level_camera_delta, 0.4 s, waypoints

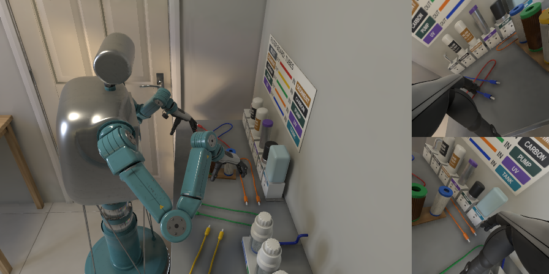R 108 766 822, 0 100 0, 95 0 30, 96, tips 15 -12 123, 21 106 124, 4 106 125. L -86 842 1219, -5 100 -2, -95 -5 -31, 96, tips 15 12 123, 21 -106 124, 4 -106 125. Base. Camera 928, 2 58 81, 100 -3 0

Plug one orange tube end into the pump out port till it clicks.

R537535503498516500473t500518501i500482501m500483500 L500501500 B500500500
